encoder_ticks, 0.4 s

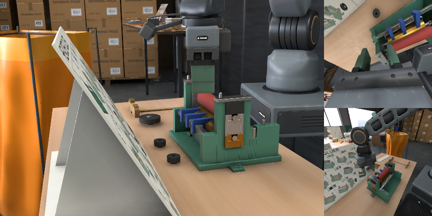R joints -51 31 87 -1 65 60, 378 383 163, -2 -5 -100, -16 -99 5, 44. Torso joints 462. Base. Camera 490 1069 297, -5 -97 -25, -100 6 -3
1472,2402,3035,2039,2787,2734,44,462,0,0,2048

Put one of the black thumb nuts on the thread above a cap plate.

1535,2520,2936,2048,2831,3043,44,462,0,0,2048
